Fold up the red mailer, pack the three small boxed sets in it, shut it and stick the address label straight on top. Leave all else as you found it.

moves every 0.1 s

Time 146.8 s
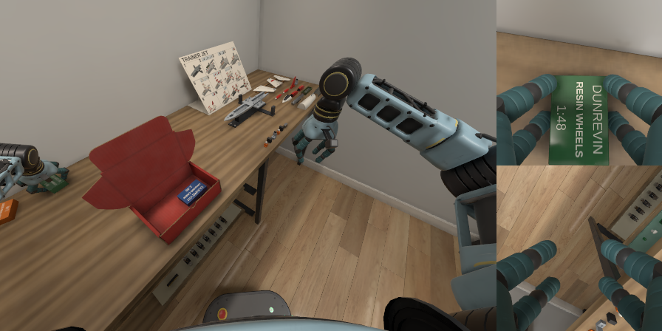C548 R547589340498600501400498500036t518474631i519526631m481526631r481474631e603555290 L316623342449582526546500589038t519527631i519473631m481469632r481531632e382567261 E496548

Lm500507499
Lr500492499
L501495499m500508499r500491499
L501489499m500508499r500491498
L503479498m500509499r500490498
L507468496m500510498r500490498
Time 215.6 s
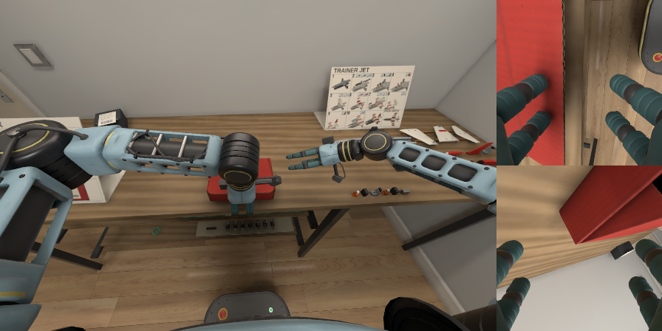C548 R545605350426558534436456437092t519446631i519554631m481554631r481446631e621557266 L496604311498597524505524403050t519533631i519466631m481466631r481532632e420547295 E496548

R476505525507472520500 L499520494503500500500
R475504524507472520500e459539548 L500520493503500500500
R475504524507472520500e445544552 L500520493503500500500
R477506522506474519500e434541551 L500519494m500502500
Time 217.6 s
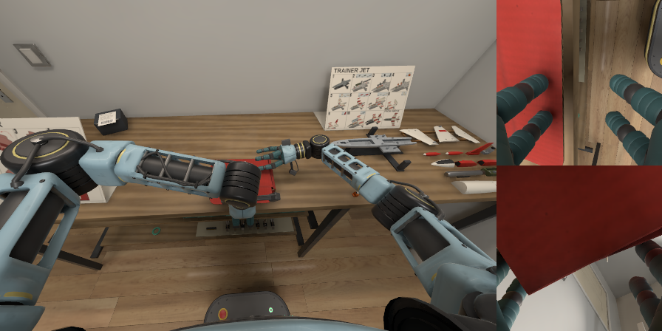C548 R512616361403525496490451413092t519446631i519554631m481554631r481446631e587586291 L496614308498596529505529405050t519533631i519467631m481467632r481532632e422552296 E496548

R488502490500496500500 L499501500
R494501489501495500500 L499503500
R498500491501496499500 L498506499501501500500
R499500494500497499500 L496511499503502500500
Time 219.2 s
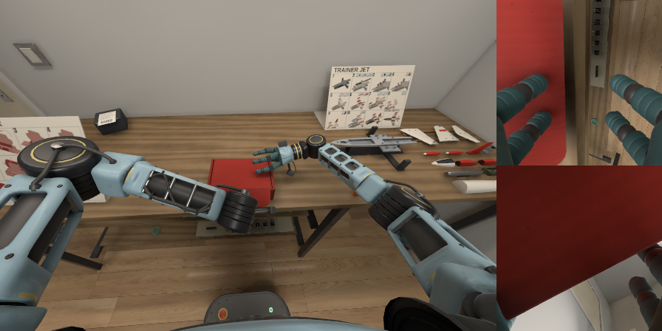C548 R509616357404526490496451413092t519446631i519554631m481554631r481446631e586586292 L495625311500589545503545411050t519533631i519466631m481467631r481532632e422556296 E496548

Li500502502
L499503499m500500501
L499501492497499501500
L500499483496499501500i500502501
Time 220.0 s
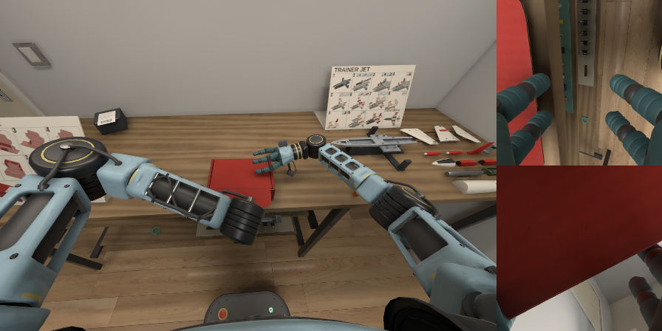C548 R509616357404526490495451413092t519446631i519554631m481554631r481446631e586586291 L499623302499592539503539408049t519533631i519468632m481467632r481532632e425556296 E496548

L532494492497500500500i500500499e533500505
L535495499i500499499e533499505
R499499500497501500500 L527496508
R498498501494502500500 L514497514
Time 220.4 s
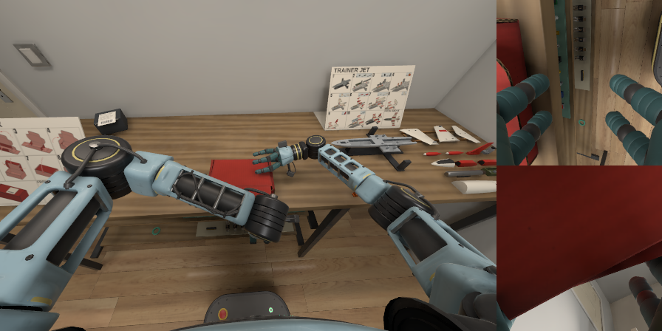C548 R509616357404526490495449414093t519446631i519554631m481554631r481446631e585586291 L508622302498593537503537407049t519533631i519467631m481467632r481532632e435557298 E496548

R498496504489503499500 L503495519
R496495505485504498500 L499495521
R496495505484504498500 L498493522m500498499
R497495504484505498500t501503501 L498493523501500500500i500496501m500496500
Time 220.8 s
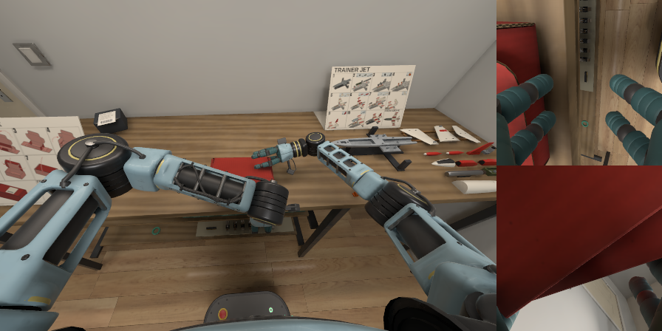C548 R509614360404526490491437423096t518443630i519554631m481554631r481446631e584585293 L509620309499593537503537407045t519533631i519471631m481471631r481532632e436556298 E496548

R497496503486504499500t501505502 L498492523502500500500i500494501m500495500
R497496502487504499500 L498493523504500500500i500493501m500493500
R497497502489503499500t500506502i500499500 L499494523506500500500i500492501m500493500
R497498501491503499500t500506501 L498495523508500500500i500491500m500493500
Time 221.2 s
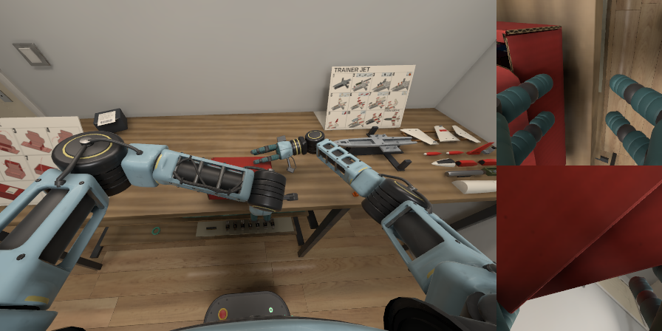C548 R509613361404525490488428432098t519444631i519557631m481554631r481446631e582584294 L509619315499592540503540408046t519533631i519470631m481470631r481532632e434555298 E496548

R497499499496502499500i500492502m500494501r500506501 L499496520510500500500i500491500m500493500
R498501497501500499500t500510501i500482502m500485501r500515501 L498497515513500500500
R499502494508498500500t500515502i500474503m500477501r500522501e502499498 L498498509518500501500i500491500m500493501e507494501
R500503491513497501500t500513502i500478503m500485501r500515501e503499498 L499500504521500501500i500489501m500491501e510495501
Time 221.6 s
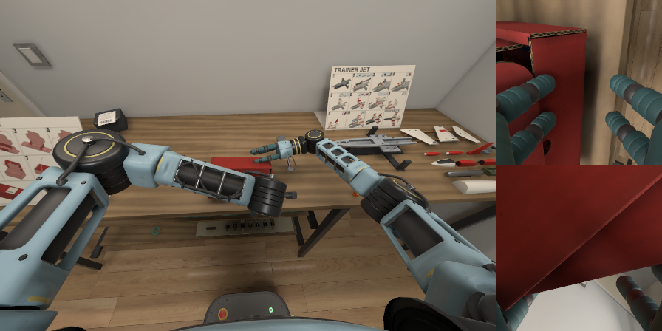C548 R508613361404525490488428432093t518446631i519555631m481538632r481461632e581584294 L509618321498584555502555416044t519533631i519473630m481472630r481532632e435554298 E496548

R500505489518496501500t500508501i500485502m500497500r500503500e509504493 L499502498520500501500i500486501m500489502e512497501
R501508487521495501500t500505501i500490501m500507500r500494500e510507492 L500502492517500500500i500484502m500487502
R501508487523494502500t501500500i500499500m500510500r500490500 L499498484511500500500i500487501m500490501
R502508488523494502500t501499500i500503500m500510500r500490500 L499488478
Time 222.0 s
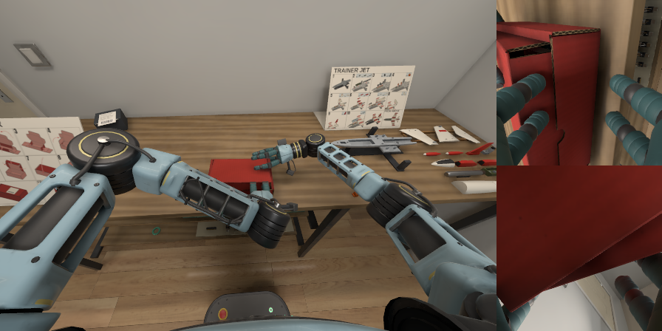C548 R509616358404526490494446416081t518449632i519546632m481542632r481458633e584585292 L509618318498573569502569427054t519533631i519463631m481462632r481532632e440554298 E496548

R503509488524493502500t501498500i500504500m500508500r500492500 L495477476
R502507490522494502500t500500499m500506499r500494499e501511492 L491470477i500499500m500503500
R502506493516496501500t500498499i500506498m500508498r500492498e499510494 L491475484i500507500m500506500
Li500509500m500507500
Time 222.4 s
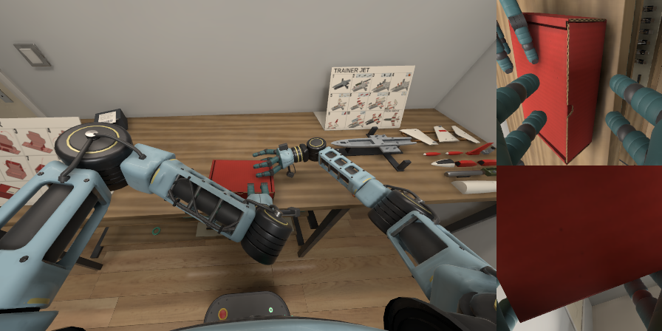C548 R510618356404526491500465406088t519448631i519552632m481551631r481449632e586589289 L507610312498572569502569428055t519533631i519461632m481463632r481532632e439551299 E496548

R500502497504499500500t500498500i500506498m500505499 L497495497
Rr500498500
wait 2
Ri500501500
hold
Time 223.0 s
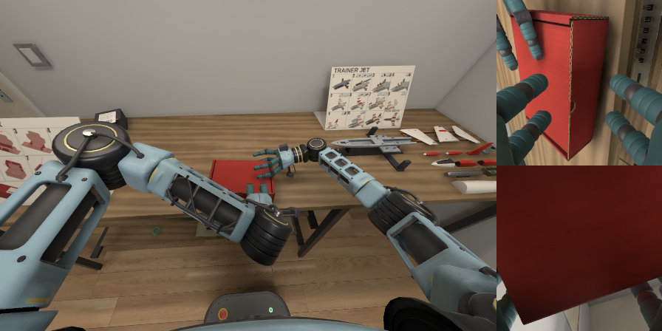C548 R510618355404526491500467406094t519446631i519556630m481554631r481446631e586589289 L506609311498572569502569428050t519533631i519466632m481466632r481532632e438550298 E496548

hold
Ri500500501
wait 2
R499498502495501499500i500499500 L484485503
R499496505489503499500 L472473507
R504492508485504498500 L472473506
R512489507486504499500i500499500 L483484503e482487496
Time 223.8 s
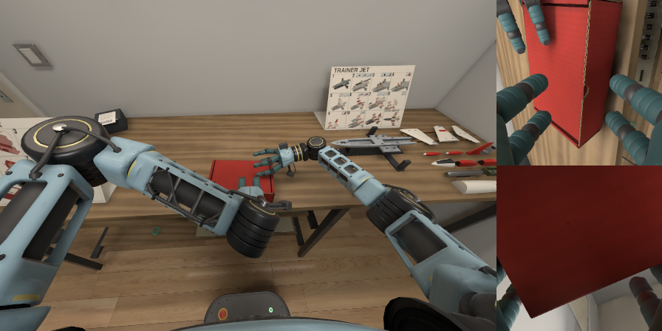C548 R510617357404526490499460408093t519446631i519555631m481554631r481446631e585588290 L501604313498572569502569428050t519533631i519466632m481467632r481532632e430547297 E496548

R530487506489503499500 Le495492498
R543483505492503499500
R545474503494502499500
R538463502e519481499
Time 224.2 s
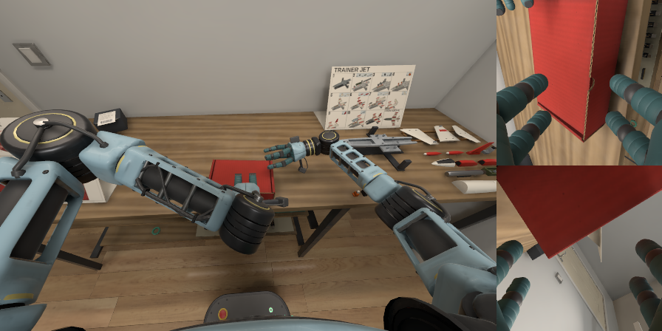C548 R522611359404526491494448415092t519446631i519554631m481554631r481446631e589585290 L499601313498572569502569428050t519533631i519466632m481467632r481532632e429544297 E496548

R527453501
R520449501
R512462499
hold
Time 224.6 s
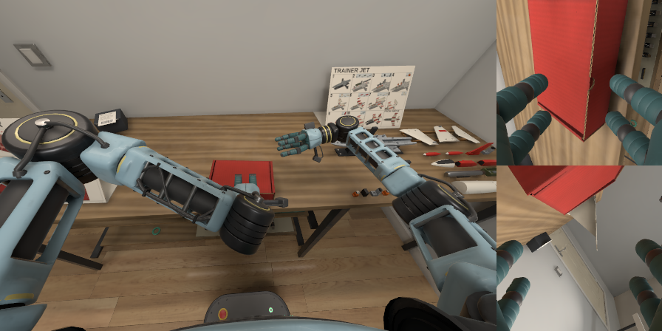C548 R530598360404526491493447416092t519446631i519554631m481554631r481446631e595579289 L499602313498572569502569428050t519533631i519466632m481467632r481532632e429544297 E496548

hold
R499498499
hold
hold
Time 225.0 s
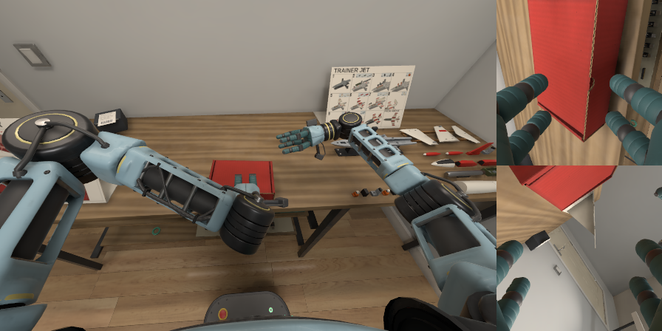C548 R531595360404526491494446416092t519446631i519554631m481554631r481446631e596579289 L499602313498572569502569428050t519533631i519466632m481467632r481532632e429544297 E496548

hold
hold
R498499498
hold
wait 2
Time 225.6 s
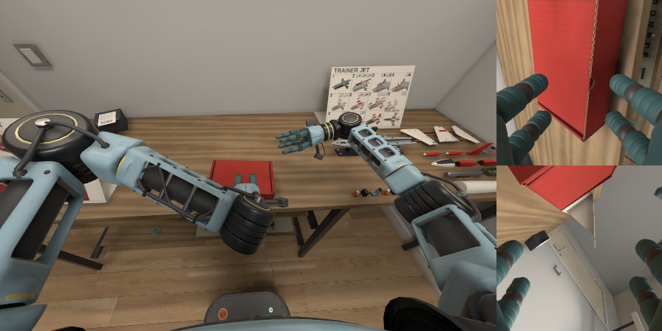C548 R530595360404526490494446416092t519446631i519554631m481554631r481446631e596579289 L499602313498572569502569428050t519533631i519466632m481467632r481532632e429544297 E496548

R516498501493513497500t500506500i500494500m500493500r500506500
R532496503486525494500t500512500i500488500m500487500r500512500
R546494504480535493500t500512500i500488500e550485460 L499499499
R550493504478538494500t500512500i500488500m500488500r500511500
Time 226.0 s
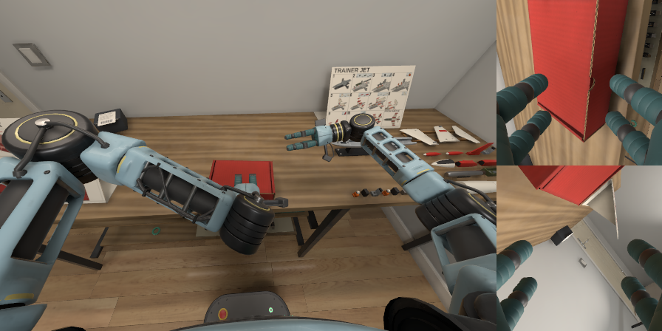C548 R539594361405531508473437427074t519456631i519546631m481545631r481455631e606577281 L499602313498572569502569428050t519533631i519466632m481467632r481532632e429544297 E496548

R551494505477538496500t500501500i500498500m500498500r500501500
R550494506477538498500t500510499i500484499m500484499r500516499
R550494506477538500500t500504500i500495500m500495500r500504500
R550493506477538502500i500496500r500505500
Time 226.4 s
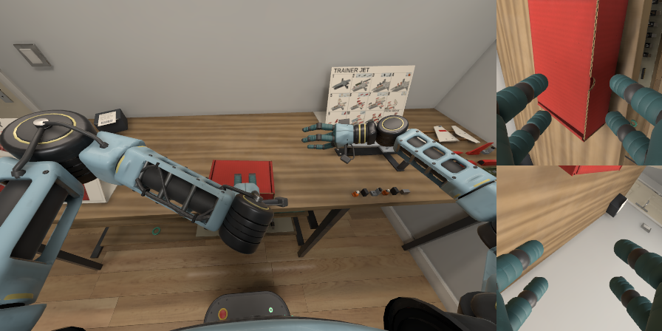C548 R556593365418541539446424465053t519465631i519534631m481533631r481465631e618569268 L499602314498572569502569428050t519533631i519466632m481467632r481532632e429544297 E496548

R550494506477538505500
R550494507477538508500m500502500
R550494507478538511500
R550493507480538512500
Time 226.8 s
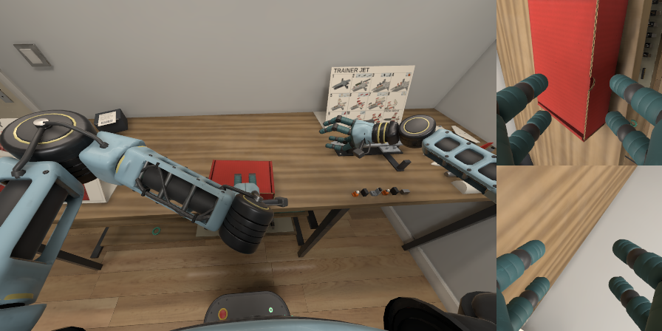C548 R574591368436549559447416512055t519464631i519535631m481535631r481465631e623561260 L498602314498572569502569428050t519533631i519466632m481467632r481532632e428544297 E496548

R551494507481538514500
R551493508482538516500
R551494508484539519500
R548494507487537519500
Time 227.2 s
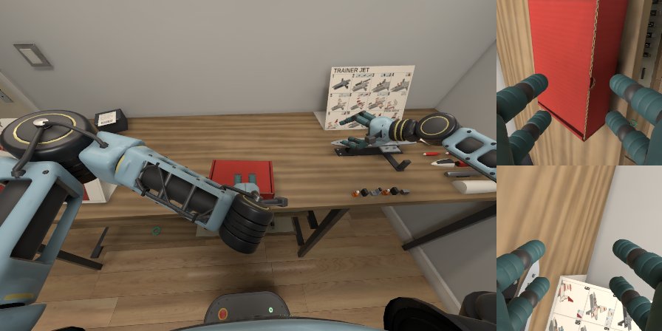C548 R592590371456554572476416548055t519464631i519535631m481535631r481465631e625557255 L498602314498572569502569428050t519533631i519466632m481467632r481532632e428544297 E496548

R534496504492526514500
R518497502496514507500
hold
hold
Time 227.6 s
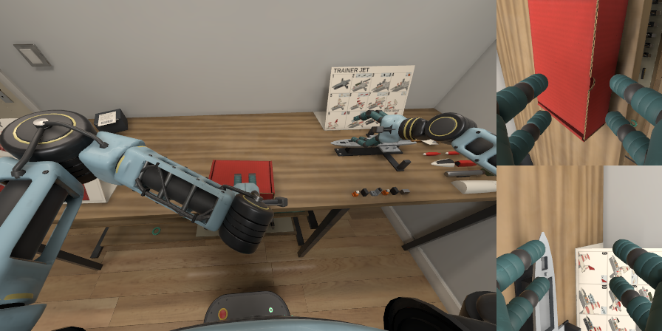C548 R601589373467555577498418557055t519464631i519535631m481535631r481465631e625556254 L498602314498572569502569428050t519533631i519466632m481467632r481532632e428544297 E496548

hold
hold
B501502502
B505507509
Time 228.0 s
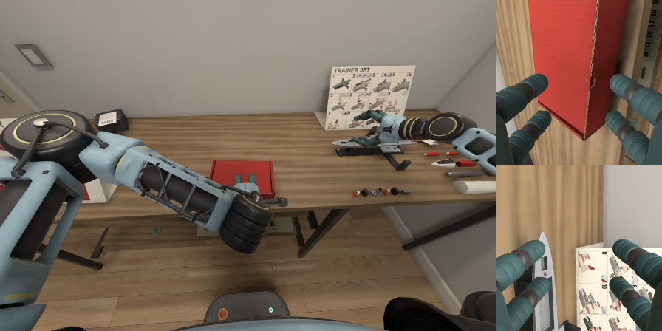C548 R601589373467555577498418557055t519464631i519535631m481535631r481465631e625556253 L498602314498572569502569428050t519533631i519466632m481467632r481532632e428544297 E496548

B510516518
R496499501500500500500 B515525528
B519533538
B523540547
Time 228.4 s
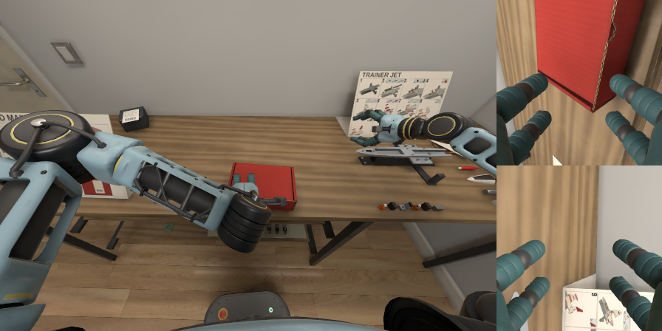C548 R600589373467555577498418557055t519464631i519535631m481535631r481465631e624556254 L498602314498572569502569428050t519533631i519466632m481467632r481532632e427544297 E496548

R498498498 B527546554
B530552559
B532557564
B533560569
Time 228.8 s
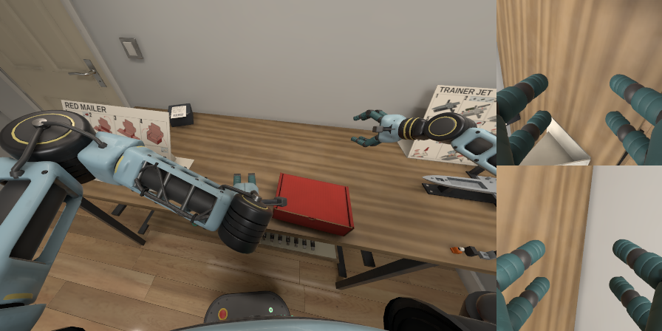C548 R600589372467555577498418557055t519464631i519535631m481535631r481465631e628556248 L498602314498572569502569428050t519533631i519466632m481467632r481532632e432544297 E496548

B534562571
B534563572
B534562571
B533560569
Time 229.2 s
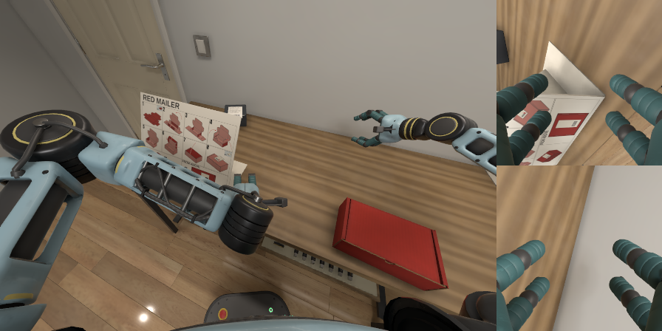C548 R601589372467555577498418557055t519464631i519535631m481535631r481465631e630556248 L498602313498572569502569428050t519533631i519466632m481467632r481532632e434544296 E496548

B532557565
B529552560
B527547553
B523540546
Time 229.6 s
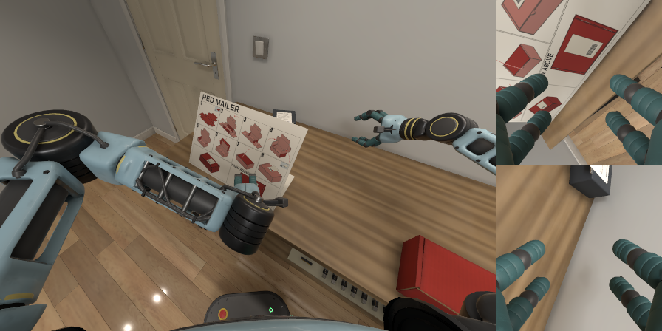C548 R601589372467555577498418557055t519464631i519535631m481535631r481465631e626555252 L499602313498572569502569428050t519533631i519466632m481467632r481532632e429544296 E496548

B519533538
B514524529
B510516519
B505508509
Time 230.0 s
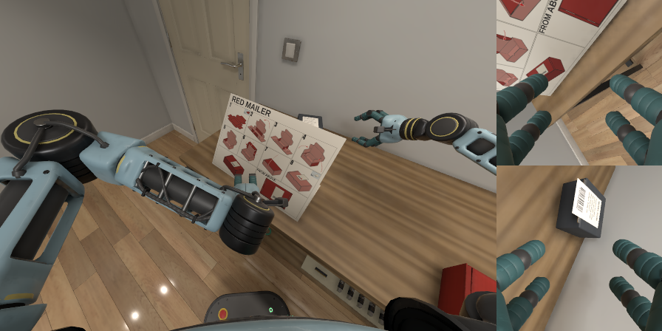C548 R601589372467555577498418557055t519464631i519535631m481535631r481465631e627556252 L499602313498572569502569428050t519533631i519466632m481467632r481532632e431544297 E496548

hold
hold
hold
hold
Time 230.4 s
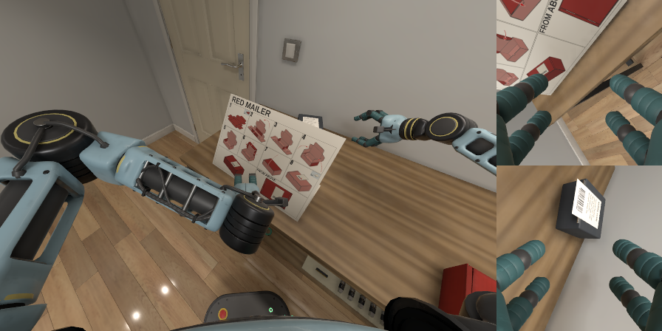C548 R601589372467554577498418557055t519464631i519535631m481535631r481465631e625556254 L499602314498572569502569428050t519533631i519466632m481467632r481532632e428544297 E496548

hold
hold
hold
hold
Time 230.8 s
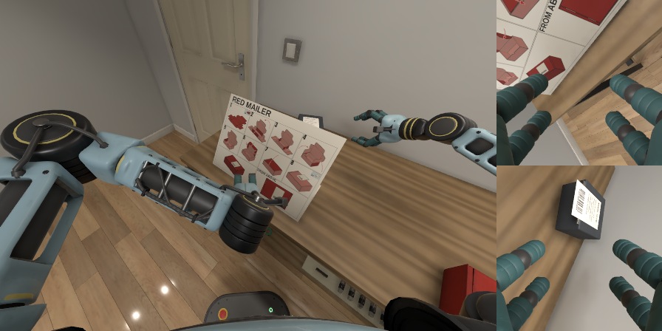C548 R601589372467555577498418557055t519464631i519535631m481535631r481465631e625556253 L498602314498572569502569428050t519533631i519466632m481467632r481532632e429544297 E496548

R484505514t500503500i500496500m500496500r500504500
R468512530t500510498i500484497m500484497r500516497
R454517543t500506499i500491499m500492499r500508499
R451519546t500499500i500502500m500502500r500498500
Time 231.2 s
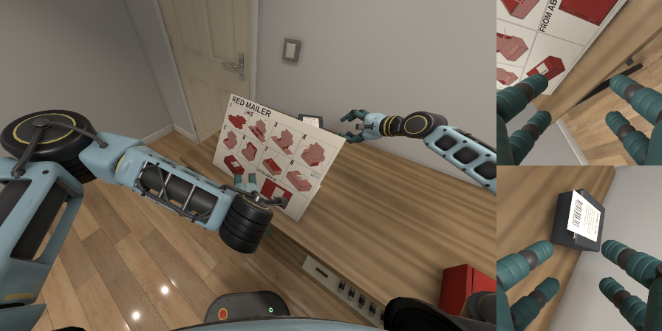C548 R591593382466555577498418558038t519471630i519525630m481526630r481474630e622561262 L498602314498572569502569428050t519533631i519466632m481467632r481532632e428544297 E496548

R450518546i500507501r500493501
R453517543501501500500m500506501
R466511530
R481505515
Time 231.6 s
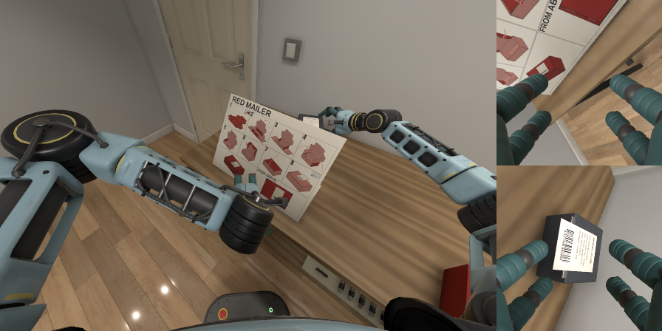C548 R578598395467555577498418557049t519467631i519532631m481533631r481468631e613568277 L499602313498572569502569428050t519533631i519466632m481467632r481532632e429544297 E496548

R493501504
hold
hold
hold
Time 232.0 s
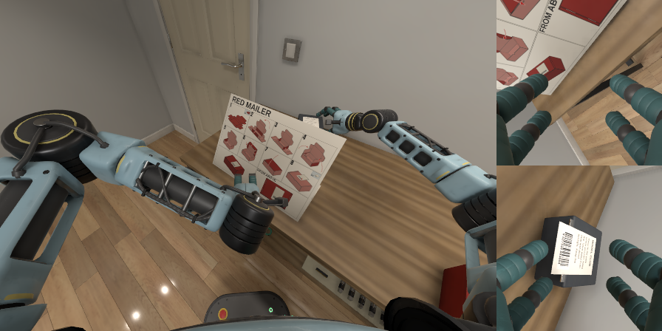C548 R577599396467554577499418557049t519467631i519532631m481533631r481467631e611569279 L499602314498572569502569428050t519533631i519466632m481467632r481532632e429544297 E496548

R498499499
R499501499501502499500t500506500i500494500m500494500r500506500
R500512500507507499500t500512500i500489500m500488500r500511500
R499524502513513498500t500503500i500495500m500495500r500505500
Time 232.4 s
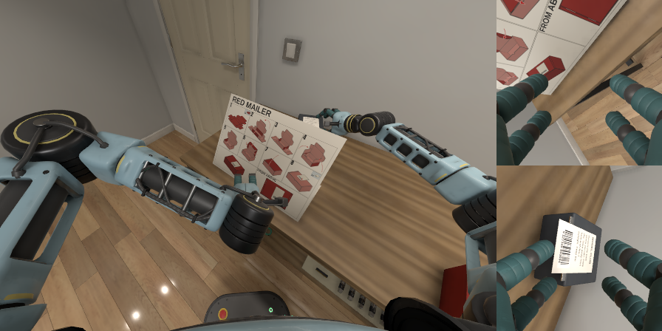C548 R578601397471552581500416554036t519474631i519526631m481526631r481473631e612569278 L499602314498572569502569428050t519533631i519466632m481467632r481532632e429544297 E496548

R495532502519516498500t500514496i500477493m500477493r500523493
R491534503522517498500t500504499i500494499m500494499r500506499
R492533506523516498500t500517495i500477491m500477491r500524491
R493531513522512498500t500498502i500503502m500503502r500498502
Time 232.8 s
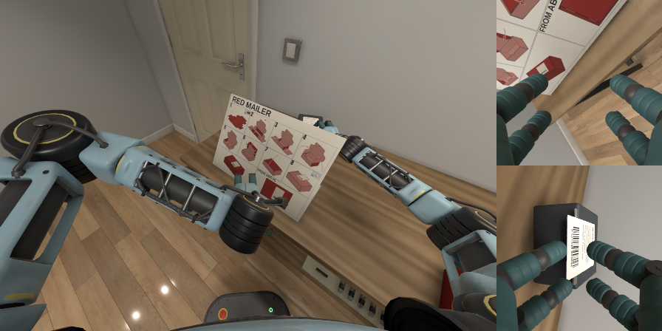C548 R576612399488532594506406532009t519485628i519510627m481510627r481490627e607583275 L499602314498572569502569428050t519533631i519466632m481467632r481532632e429544297 E496548

R495527518518507497500i500507503m500507503r500493503
R496520519
R496510517
R497503516
